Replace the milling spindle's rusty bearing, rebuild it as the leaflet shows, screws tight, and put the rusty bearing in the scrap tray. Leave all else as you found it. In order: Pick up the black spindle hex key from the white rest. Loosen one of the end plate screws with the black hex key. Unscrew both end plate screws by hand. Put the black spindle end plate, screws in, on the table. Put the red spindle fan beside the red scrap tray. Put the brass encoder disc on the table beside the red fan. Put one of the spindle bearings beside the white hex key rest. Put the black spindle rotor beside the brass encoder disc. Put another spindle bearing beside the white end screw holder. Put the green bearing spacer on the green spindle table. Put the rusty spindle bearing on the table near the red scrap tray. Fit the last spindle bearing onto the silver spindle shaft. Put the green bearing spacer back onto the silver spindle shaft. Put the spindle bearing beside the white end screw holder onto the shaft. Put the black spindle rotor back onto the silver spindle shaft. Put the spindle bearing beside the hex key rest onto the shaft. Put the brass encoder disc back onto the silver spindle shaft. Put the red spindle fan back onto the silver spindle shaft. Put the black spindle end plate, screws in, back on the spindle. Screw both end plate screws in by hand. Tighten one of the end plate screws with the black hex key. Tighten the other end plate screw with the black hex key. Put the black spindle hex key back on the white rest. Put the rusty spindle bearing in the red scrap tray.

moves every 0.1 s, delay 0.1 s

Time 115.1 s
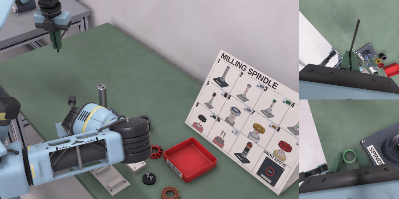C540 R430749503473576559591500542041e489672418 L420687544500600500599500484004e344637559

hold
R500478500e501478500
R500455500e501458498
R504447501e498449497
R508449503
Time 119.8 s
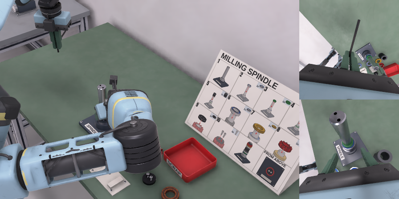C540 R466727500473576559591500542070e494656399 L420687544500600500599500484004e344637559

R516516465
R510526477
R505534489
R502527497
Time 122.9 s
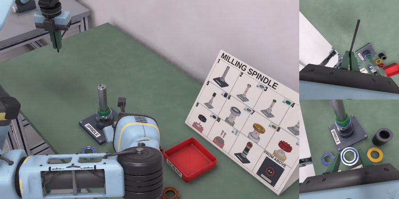C540 R472734488473577558591500542054e496661385 L420687544500600500599500484004e344637559

R492451517
R491451519
R491453519
R489459523e494478520
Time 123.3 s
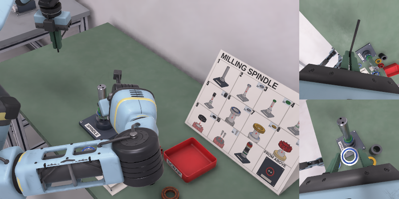C540 R469712494473577558591500542054e495651388 L420687544500600500599500484004e344637559

R487468529e493481527
R483483537e491486538
R482496541e490493542
R487502529e493499530
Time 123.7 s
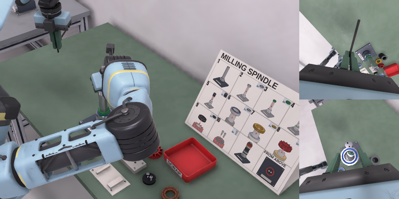C540 R463699507473577558591500542054e492643400 L420687544500600500599500484004e344637559

R495504512e497502514
R500502502e500502502
R500503499
hold
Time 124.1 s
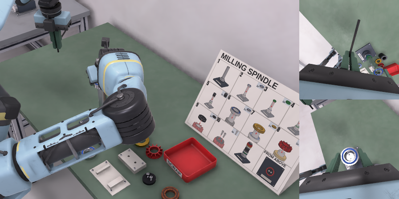C540 R459700515473577558591500542054e490643408 L420687544500600500599500484004e344637559

hold
hold
hold
R500505500
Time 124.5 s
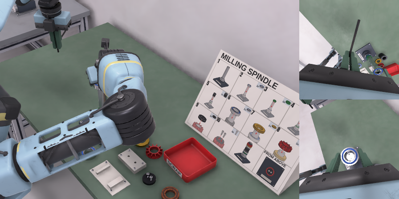C540 R459701515473576558591500542054e490644408 L420687544500600500599500484004e344637559

R500510501
R500515500
R500519500
R500526500
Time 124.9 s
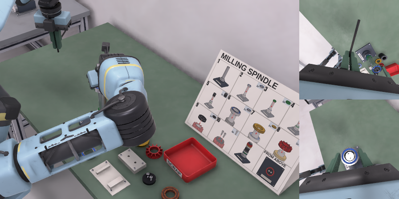C540 R459705515473576559591500542054e490645408 L420687544500600500599500484004e344637559

R500530500
R500531500
R500529500
R500529500
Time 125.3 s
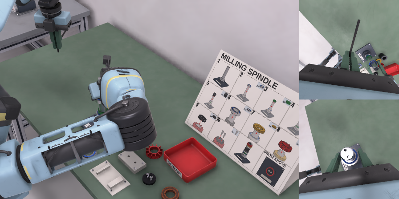C540 R459718515473577558591500542054e491651410 L420687544500600500599500484004e344637559

R500526500
R500519500e499505505
R500512500e499503504
R500505500
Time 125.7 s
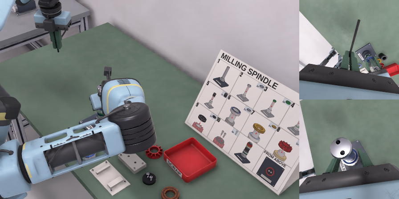C540 R459728515473576559591500542054e491656413 L420686544500600500599500484004e344637559

hold
R500504500
hold
R500504500499500499517
hold
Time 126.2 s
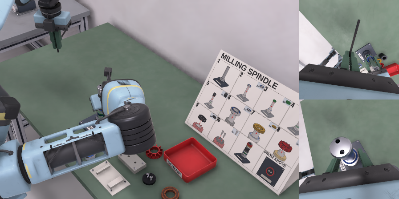C540 R459728515473576559591500542054e491657412 L419687544500600500599500484004e344637559

hold
hold
R502498497
R508489481
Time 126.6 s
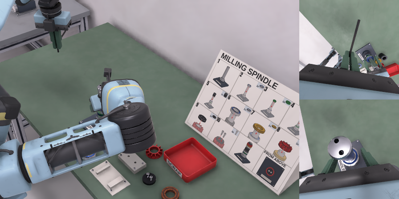C540 R459729515473577558591500542071e491657413 L420687544500600500599500484004e344637559

R518481468500501500495
R531483479
R541492498
R546497508
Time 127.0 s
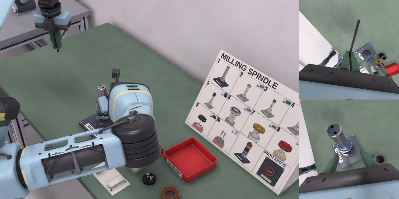C540 R469723506474577559591499541066e494655402 L419686544500600500599500484004e344637559

R547498510
R546499508
R540503507
R527518505e498515509
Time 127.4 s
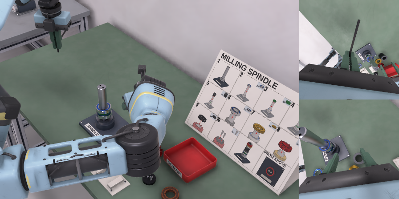C540 R489722510473577558591500541066e494663402 L420687544500600500599500484004e344637559

R513531503500500500500e498518509
R504526502e498514504
R501512501e499507501
Re500501500
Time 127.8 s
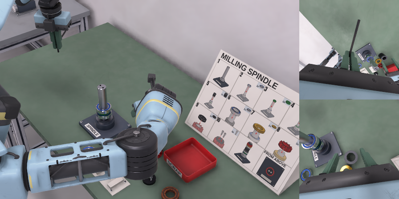C540 R495732511473577558591500542066e494670406 L420687544500600500599500484004e344637559

hold
R500500500
hold
R500502500
R500512500
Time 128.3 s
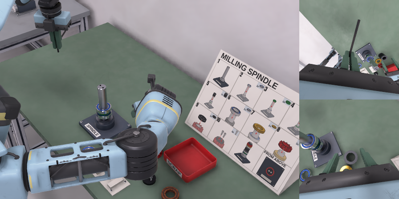C540 R495732511473577558591500542066e494670406 L420687544500600500599500484004e344637559

R500522500
R500527499
R500525499
R500518500
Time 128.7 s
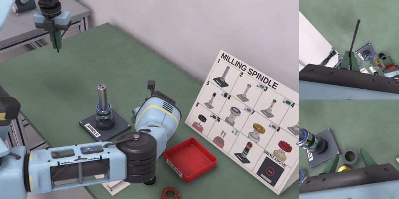C540 R495740511473577558591500542066e493675407 L420687544500600500599500484004e344637559

R500508500
R500503500
hold
R500500500500500500460
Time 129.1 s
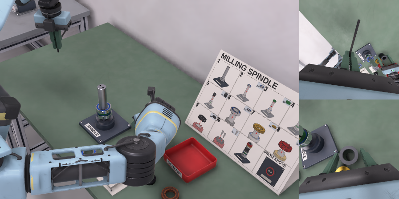C540 R495745511473577558591500541066e492678407 L420687544500600500599500484004e344637559

R500500500500500500460
R500500500500500500460
R500500500500500500460
R500500500500500500490
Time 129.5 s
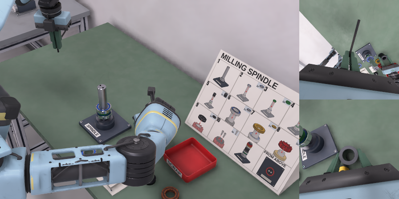C540 R495745511473577558591500541049e492678407 L420687544500600500599500484004e344637559

R500500500500500500490
R500500500500500500490
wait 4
R500477500
R498454500e505471494
R494441502e504463492
R487445500e502465492
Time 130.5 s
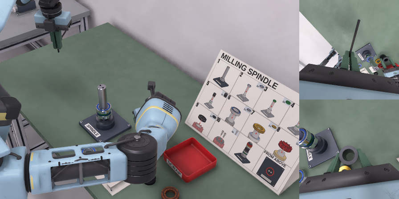C540 R494736511473577558591500541049e493672406 L420687544500600500599500484004e344637559

R481447502
R476450503
R473451503
R472452503
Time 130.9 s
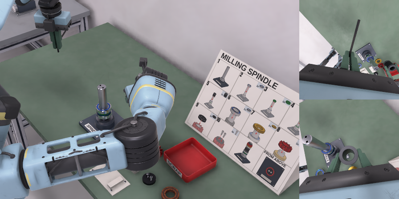C540 R487714512473577558591500541049e494658404 L420687544500600500599500484004e344637559

R469459503
R465467504
R457481505e492476507
R453494505e491479511
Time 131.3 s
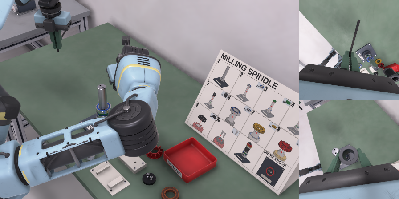C540 R473696513473577558591500541049e492647404 L420687544500600500599500484004e344637559

R467502503
R486502501
R498502500
R500502500
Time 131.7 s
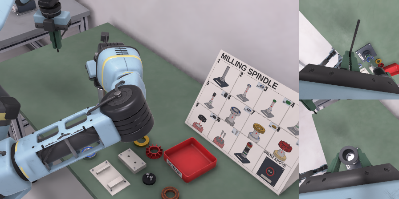C540 R459696515473577558591500542049e489641407 L419687544500600500599500484004e344637559

hold
hold
hold
hold
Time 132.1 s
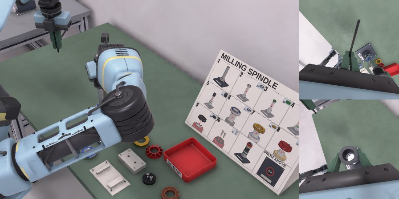C540 R459696515473577558591500542049e489641408 L420687544500600500599500484004e344637559

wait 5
R500504499
R500511498
R500518498
R501522499
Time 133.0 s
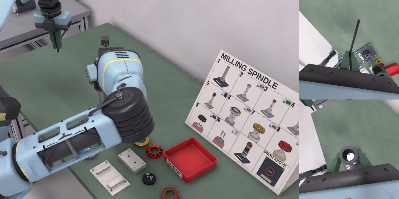C540 R459700515473577558591500542049e489642408 L420687544500600500599500484004e344637559

R500527499
R500531500
R500532500
R500529499e501511505
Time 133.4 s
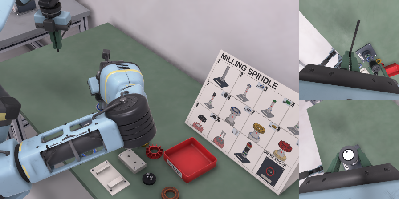C540 R459713515473577558591500542049e490648409 L420687544500600500599500484004e344637559

R500521499e500507505
R500512499
R500505499
hold
